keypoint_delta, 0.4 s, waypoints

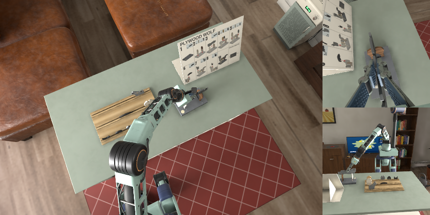R 175 1001 345, 52 80 29, 48 0 -88, 5. Base. Camera 1153, 0 96 26, 100 0 0

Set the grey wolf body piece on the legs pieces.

R500510501503501494498501502 B500500500
